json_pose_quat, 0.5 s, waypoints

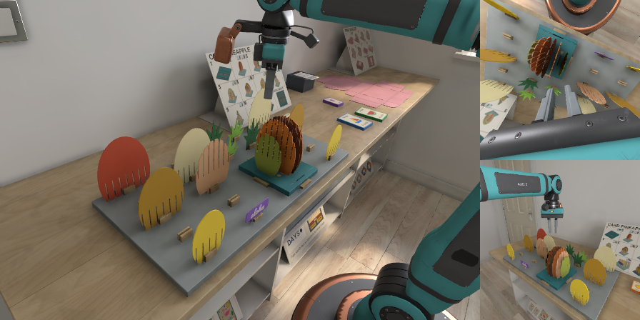R 485 184 269, 0 0 -100, -80 60 -1, 20. Camera -91 628 520, 71 -46 -53, -51 -86 6
{"arm": {"position": [0.485, 0.184, 0.269], "rotation": [0.000, -0.446, 0.895, -0.003], "gripper": 0.020}}

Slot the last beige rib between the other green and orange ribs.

{"arm": {"position": [0.475, 0.311, 0.244], "rotation": [0.002, -0.718, 0.696, 0.002]}}
